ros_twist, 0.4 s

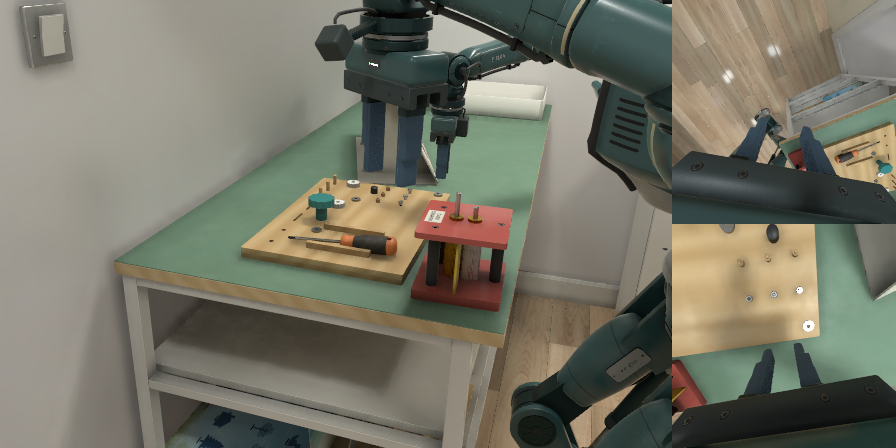R 386 -321 894, 0 1 -100, -8 -100 -1, 29. L 423 345 1105, 0 -1 -100, 69 -73 1, 46. Base. Camera 351 989 1310, 18 -90 -39, -98 -20 1

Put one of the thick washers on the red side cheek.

right_twist: {linear: {x: 0.011, y: -0.102, z: -0.076}, angular: {x: 0.00, y: 0.00, z: 0.00}}
right_gripper: {position: 0.029}
left_twist: {linear: {x: 0.000, y: 0.000, z: 0.000}, angular: {x: 0.00, y: 0.00, z: 0.00}}
left_gripper: {position: 0.046}
cmd_vel: {linear: {x: 0.000, y: 0.000}, angular: {z: 0.000}}
